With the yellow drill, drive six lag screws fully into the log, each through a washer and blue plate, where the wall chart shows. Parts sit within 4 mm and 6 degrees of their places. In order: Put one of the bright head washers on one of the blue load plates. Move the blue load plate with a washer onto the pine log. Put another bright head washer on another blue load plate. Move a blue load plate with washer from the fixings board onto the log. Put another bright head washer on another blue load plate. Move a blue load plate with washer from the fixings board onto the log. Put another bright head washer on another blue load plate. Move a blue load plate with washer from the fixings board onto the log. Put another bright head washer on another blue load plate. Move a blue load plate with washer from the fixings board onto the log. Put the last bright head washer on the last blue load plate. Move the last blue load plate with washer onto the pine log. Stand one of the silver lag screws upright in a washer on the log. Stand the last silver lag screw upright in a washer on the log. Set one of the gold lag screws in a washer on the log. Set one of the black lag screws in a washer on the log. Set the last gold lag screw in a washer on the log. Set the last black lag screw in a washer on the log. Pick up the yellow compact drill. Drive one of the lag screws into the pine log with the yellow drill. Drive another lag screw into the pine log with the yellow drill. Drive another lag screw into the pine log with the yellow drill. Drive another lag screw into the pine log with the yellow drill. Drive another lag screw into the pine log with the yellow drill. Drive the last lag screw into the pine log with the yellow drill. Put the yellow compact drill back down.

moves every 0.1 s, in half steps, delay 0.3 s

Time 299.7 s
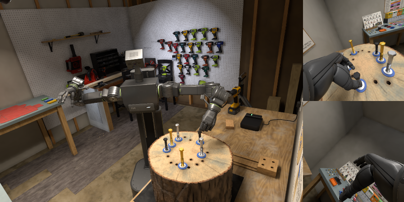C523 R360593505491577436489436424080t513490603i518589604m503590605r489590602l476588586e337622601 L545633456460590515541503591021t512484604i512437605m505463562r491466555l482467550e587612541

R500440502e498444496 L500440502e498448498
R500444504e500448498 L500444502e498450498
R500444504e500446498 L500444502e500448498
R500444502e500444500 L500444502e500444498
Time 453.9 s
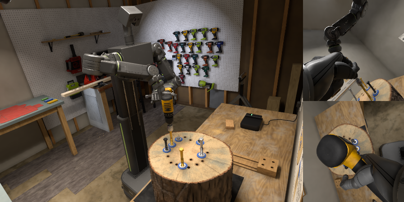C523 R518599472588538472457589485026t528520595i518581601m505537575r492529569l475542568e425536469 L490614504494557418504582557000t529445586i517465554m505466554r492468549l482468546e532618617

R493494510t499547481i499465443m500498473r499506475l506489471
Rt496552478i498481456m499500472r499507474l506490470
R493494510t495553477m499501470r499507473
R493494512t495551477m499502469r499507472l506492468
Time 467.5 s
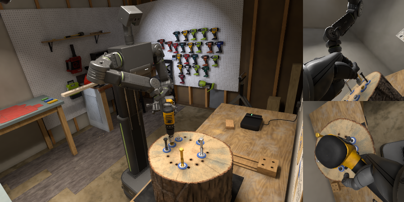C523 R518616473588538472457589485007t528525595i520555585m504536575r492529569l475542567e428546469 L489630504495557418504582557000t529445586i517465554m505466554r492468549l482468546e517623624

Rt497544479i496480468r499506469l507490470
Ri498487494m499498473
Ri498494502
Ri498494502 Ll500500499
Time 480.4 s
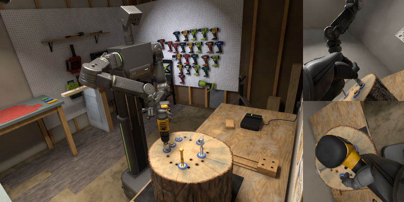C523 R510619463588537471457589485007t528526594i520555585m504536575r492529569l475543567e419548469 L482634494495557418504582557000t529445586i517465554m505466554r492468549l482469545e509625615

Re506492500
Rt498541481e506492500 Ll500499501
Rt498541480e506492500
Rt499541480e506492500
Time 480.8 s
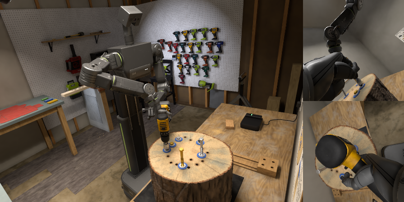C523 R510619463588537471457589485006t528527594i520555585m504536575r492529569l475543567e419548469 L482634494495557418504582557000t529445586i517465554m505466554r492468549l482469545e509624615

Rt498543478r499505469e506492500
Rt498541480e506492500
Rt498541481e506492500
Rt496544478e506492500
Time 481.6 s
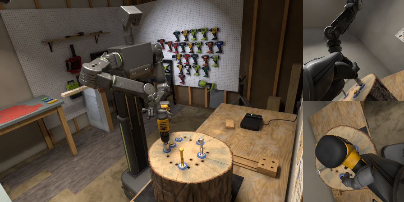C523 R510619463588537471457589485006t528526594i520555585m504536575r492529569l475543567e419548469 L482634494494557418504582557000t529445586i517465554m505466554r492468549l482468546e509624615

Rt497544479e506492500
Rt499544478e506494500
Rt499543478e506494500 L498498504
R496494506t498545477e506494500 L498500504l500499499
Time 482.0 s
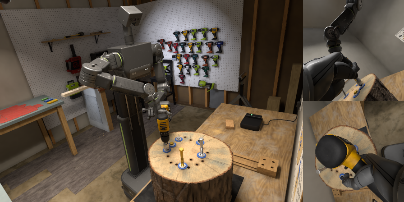C523 R510619463588537471457589485007t527525595i520555585m504536575r492529569l475543567e419548469 L482634494494557418504582557000t529445586i517465554m505466554r492468549l482469546e509624615

Re506494500
R496494506l507492471e506494500
Rt499544477m500501466e504496500
R498494506t498543478e504496500 Ll500500501
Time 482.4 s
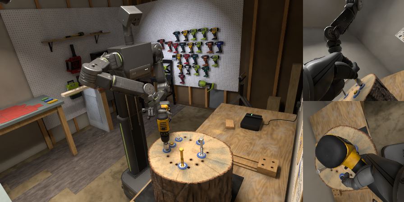C523 R510619463588537471458589485007t528526594i520555585m504536575r492529569l475543567e419548469 L482634494494557418504582557000t529445586i517465554m505466554r492468549l482469546e508624615

Rt499543479e504496500 L502500504e512498495
Rt499541480e504496500 Le519496491
Re502498500
R496494506l506492471e502496500 Ll500501500e519496491
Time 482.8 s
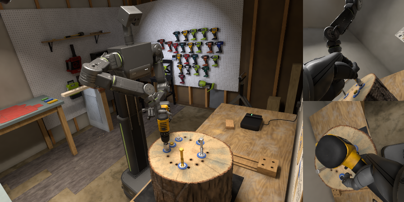C523 R510620463588538472457589484006t527526594i520555586m504536575r492529569l475543567e419547469 L481634494494557418505582557000t529445586i517465554m505466554r492468549l482468545e508625615

R496494506t498541481e504496500 L500500504
Re504494500
Rt497542479e502496500
Rt497542480e502496500 L510498505
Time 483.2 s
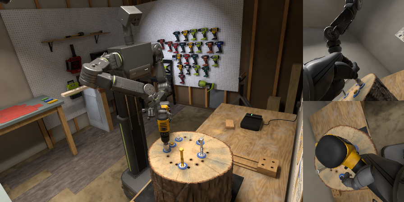C523 R510620463588538472457589485006t528527594i520555585m504536575r492529569l475542567e419548469 L482634494495557418504582557000t529445586i517465554m505466554r492468549l482469546e511624614

Rm499502466e504496500
Rt498541480e504494500 Ll500499500
Re504494500
Re504494500
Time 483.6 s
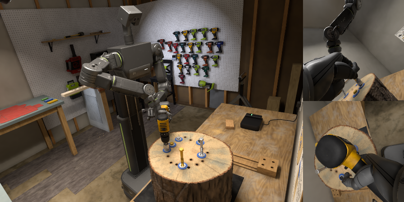C523 R510620463588537472457589485006t528527594i520555585m505536575r492529569l475542567e419548469 L482634494495557418504582557000t529445586i517465554m505466554r492468549l482469546e511624614

Re506494500
Rt496544477e506494500
Rt497543478e506494500
Rt498543479e506494500
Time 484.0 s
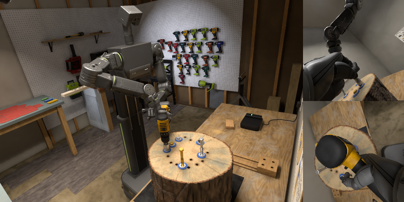C523 R510620463588537471458589485006t528527594i520555585m504536575r492529569l475542567e419548469 L482634494494557418504582557000t529445586i517465554m505466554r492468549l482468546e511624614

Rl507492471e506494500
Rt498542479e506494500
Rt499542479e506494500 Ll501501500
Rt499542480e506494500
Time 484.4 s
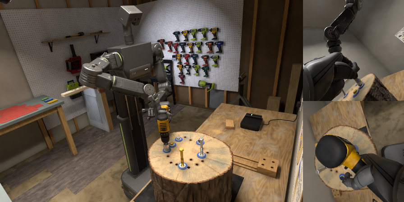C523 R510620463588537471457589485006t527527594i520555585m504536575r492529569l475542567e419548469 L482634494494557418504582557000t529445586i517465554m505466554r492468549l482468546e511624614

Rt498541480e506494500
Re506494500
Re506494500
Rt496544477l506492471e506494500
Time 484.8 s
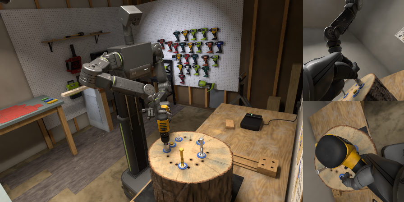C523 R510620463588537471458589485007t528526594i520555585m504536575r492529569l475542567e419548469 L482634494494557418504582557000t529445586i517465554m505466554r492468549l482469546e511624614

Rt496544478e506494500
Rt497543478e506494500 Ll499499500
Rt498543479e506494500
Rt499542478e506494500
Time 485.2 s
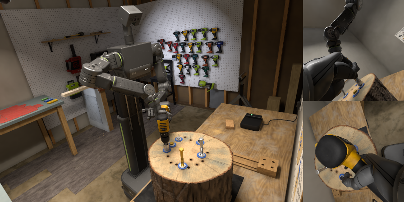C523 R510620463588537471458589485006t527527594i520555585m504536575r492529569l475542567e419548469 L482634494494557418504582557000t529445586i517465554m505466554r492468549l482469546e511624614

Re506492500 Ll500500501
R496486506e500486502 L500492504
R496480506t499542480e500484502 L500486504
R498472506t499540481e498482502 L500478504
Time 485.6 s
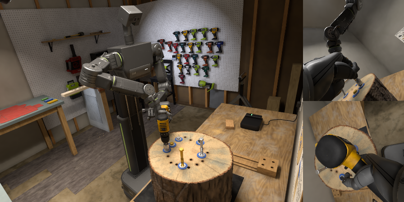C523 R510620463588537471457589485006t527527594i520555585m504536575r492529569l475542567e419548469 L482634494494557418504582557000t529445586i517465554m505466554r492468549l481468546e511624614

R498466504t498543479e498480502 L498474506
R498472506e502482500 L498478506e514496493
R498480506t498541480e504486500 Ll501500500e504496496
Rt498542479e502490500
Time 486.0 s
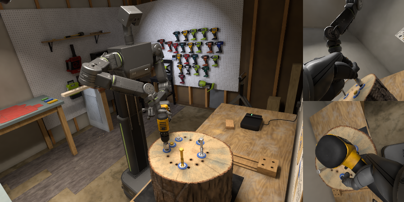C523 R510619463588537471457589485006t528527594i520555585m504536575r492529569l475542567e418547469 L482633494494557418504582557000t529445586i517465554m505466554r492468549l481468546e512624614

Ll500500499
hold
Rl507492471
Rt496544477
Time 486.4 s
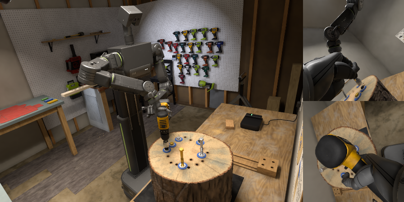C523 R510616463588537472457589484006t528526594i520555585m504536575r492529569l475542567e418545469 L481630494494557418504582557000t529445586i517465554m505466554r492468549l482468546e513623613

Rt497543479i495482460
Rt498543479i497481480m499498472
Ri498494502
hold
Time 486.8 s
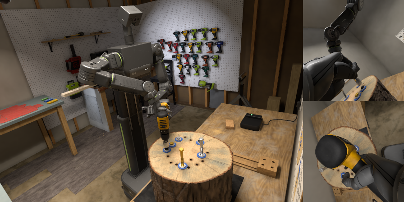C523 R510616463588537472458589484006t527527594i520555585m504536575r492529569l475542567e418545469 L481630494494557418504582557000t529445586i517465554m505466554r492468549l481468545e513623613

Ri498494502
Ri498494502
Ri499494502m500495482
hold
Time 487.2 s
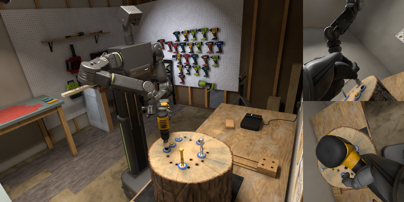C523 R510616463588537472458589484008t528527594i519559589m504536575r492529569l475542567e418546469 L481630494494557418504582557000t529445586i517465554m505466554r492468549l481468545e513623613

hold
hold
Ri500495502
Ri501494502m500495486
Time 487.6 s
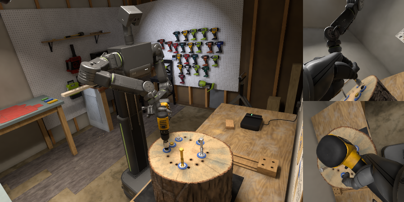C523 R510616463589537472458589484011t528526594i518564593m505537575r492529569l475542567e418546469 L481630494494557418504582557000t529445586i517465554m505466554r492468549l481468545e513623613

Ri501494502
Ri502494503
Ri501494503
Ri501494503
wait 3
Ri500508501
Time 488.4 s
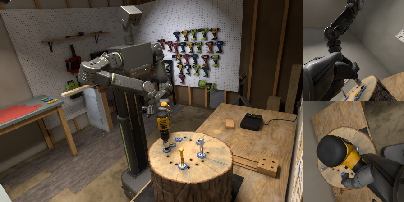C523 R510616463588537472458589484018t528523595i519571598m505537576r492529569l475542567e418545469 L481630494494557418504582557000t529445586i517465554m505466554r492468549l481468545e513623613

Ri498501502
Ri498496503m500495488
Ri498495503
Rt498548477
Ri500494503
hold
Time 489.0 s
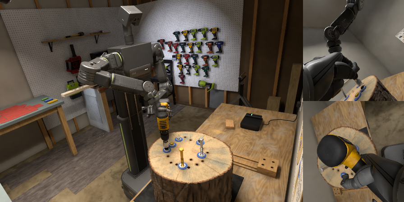C523 R510616463589537472458589484024t528522595i518579599m505538576r492529569l475543567e418545469 L481630494494557418504582557000t529445586i517465554m505466554r492468549l481468545e513623613

hold
hold
R504476504e506482500 L504482504
R512458501e508472500 L510466501
R522436495e518464501 L518446497e529492484
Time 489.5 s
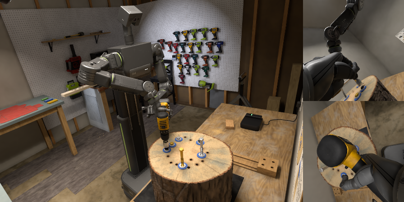C523 R510616463589537472458589484029t528519594i518583600m505538576r492529570l475543567e418545469 L481630494494557418504582557000t529445586i517465554m505466554r492468549l481468545e513623613

R533422492e522458501 L526430494e570480462
R543412489e530454504 L537418488e587468453
R551408483e538454504 L549416483
R565418478e554456505 L564426476
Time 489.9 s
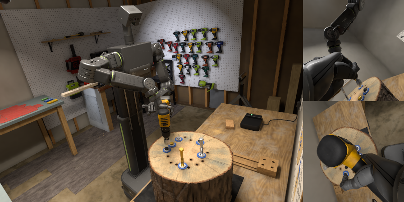C523 R513609461588537472457589484028t528519594i518583600m505538576r492529570l475543567e419541469 L484623493494557418504582557000t529445586i517465554m505466554r492468549l481468545e519622611

R576430473e568466506 L576438473
R586450469e584476509 L588458467
R590468465e591488512 L594474464
R594480466e595502514 L599488462
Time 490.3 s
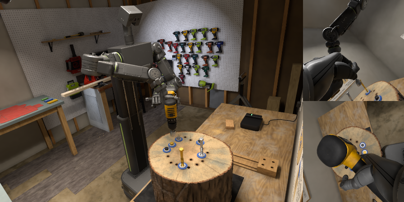C523 R522597458588538472457589484028t528519594i518583601m505538576r492529570l475543567e424536469 L492612489494557418504582557000t529445586i517465554m505466554r492468549l481468545e531616605

R590486465e595512516 L594492464
R580490471e587514519 L586496469
R566492476e579520519 L574496474
R547496485e559516518 L553502483
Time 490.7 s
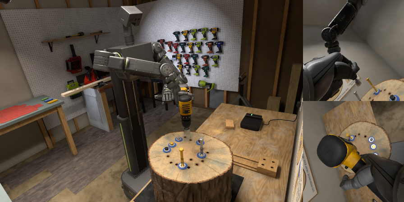C523 R540594450588538472457589485028t528519594i518583601m505538576r492529570l475543567e441535472 L510609482494557418504582557000t529445586i517465554m505466554r492468549l481468545e543609601

R529500492 L535504490
R512498499 L516506499
hold
hold
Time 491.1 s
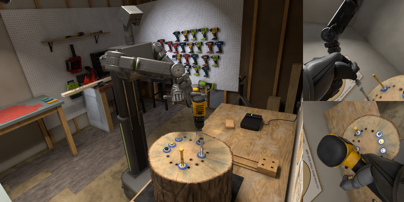C523 R551594446588538472457589484028t528519594i518583601m505538576r492529570l475543567e451537474 L521609478494557418504582557000t529445586i517465554m505466554r492468549l481468545e545606599

L498498504
hold
hold
hold
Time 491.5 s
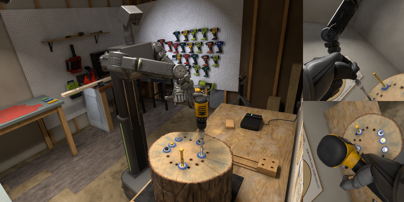C523 R552595446589537472458589484028t528519594i518583601m505538576r492529570l475543567e452538475 L522610477494557418504582557000t529445586i517465554m505466554r492468549l481468545e545606599

hold
hold
hold
R492490507 L496496506
R492488507 L496494506
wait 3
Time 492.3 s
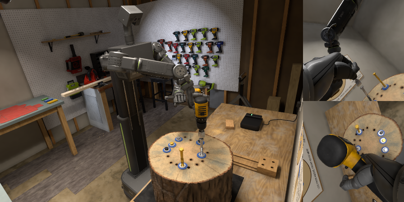C523 R551595446589537472458589484028t528519594i518583601m505538576r492529570l475543567e452537475 L522610477494557418504582557000t529445586i517465554m505466554r492468549l481468545e545606599

R494494508 L498498504
R491498509 L498500504
R491502509 L500506504
R492502507 L502508504
R494504508 L502510504
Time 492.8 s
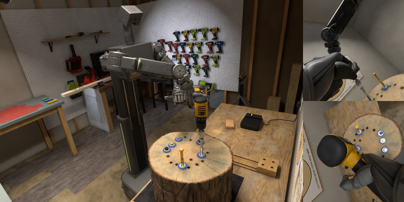C523 R551595446589537472458589484028t528519594i518583601m505538576r492529570l475543567e452538475 L522610477494557418504582557000t529445586i517465554m505466554r492468549l481468545e545606599

R494504508 L504510504
R494502508 L504508504
R494498508 L504506506
hold
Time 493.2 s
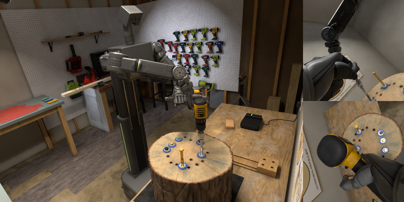C523 R551597446589537472458589484028t528519594i518583601m505538576r492529570l475543567e452539475 L522612477494557418504582557000t529445586i517465554m505466554r492468549l481468545e543607599

R494492508
hold
hold
Rt499546484i500452477m500496476r500503479l507489478
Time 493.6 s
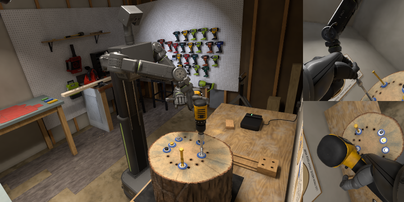C523 R551598446588537471458589484028t528519594i518583601m505538576r492529570l475543567e452539475 L523613477494557418504582557000t529445586i517465554m505466554r492468549l481468545e543608600

Rt500542487i499450447m500497474r499504479l507489475 Ll501500501
R491492509t499546484i499461444m500498472r499504477l507489473
Rt497551480i499480456m500499471r499505475l507490471
R491492511t496554477i497481457m499500470r499505474l506490470
R491492511t495553477m499501469l506491470 Ll500501500
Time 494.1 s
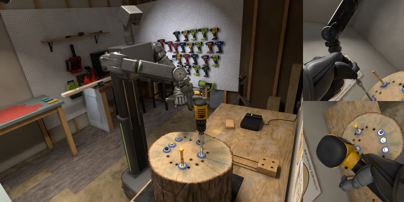C523 R551598446588537471457589485018t531516596i519557585m505537575r492530570l475543568e452539475 L523613477494557418504582557000t529445586i517465554m505466554r492468549l482468546e542608600

R491494509m499500468r499505473l506492470
Rm499500467r499505472 L500498504
R492498507t498546480 L500500504
R492502507t498543481r499505471 L500504504l499500500
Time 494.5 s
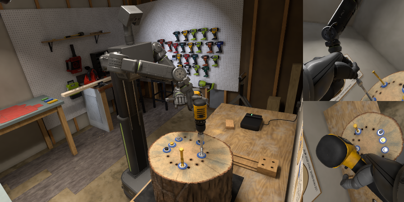C523 R551598446588537471458589485011t528523595i519557585m504537575r492530570l475543567e452539475 L523613477494557418504582557000t529445586i517465554m505466554r492468549l482469546e542608600

R492506507t498543479r499505470 L498506504
R492510506t497545477i496482457
R490510503t498542480r499504469l507493470 L500502506l500499500
R490514501t497543478i495482458
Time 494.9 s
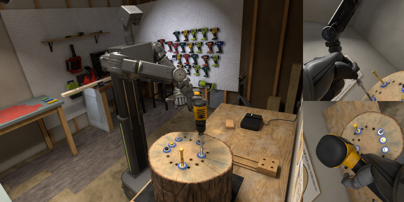C523 R551600446588537471458589485008t528526595i519557585m504537575r492529569l475542567e452540474 L523614477494557418504582557000t529445586i517465554m505466554r492468549l481469546e541609600

R492518498t498543478 L500502502
R490524495t497543478m498501467
R490524493t498543478 L498504496
R491526491r500505469
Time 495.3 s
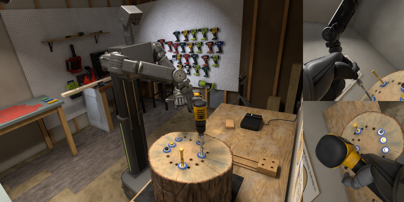C523 R551601447588537471457589483007t528527594i520556585m504536575r492529569l475542567e453541475 L523614478494557418504582557000t529445586i517465554m505466554r492468549l481468546e541610600

R491526489m499501467 L500506494
R489528489 L498508494
R489526489t498543480 L498508492
R489528489 L498508494
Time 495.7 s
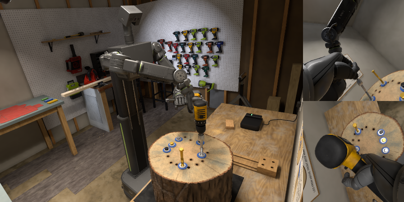C523 R551601447588538471456588482006t528526594i520555585m504536574r492529569l475542567e454541475 L523614479494557418504582557000t529445586i517465554m505466554r492468549l481468546e540610600

Rt497543479r499507468 L498508494l501500500
R489526489t497544479 L500508494
R489528489 L500510494
R487526489508502498500l508493470 L500508494
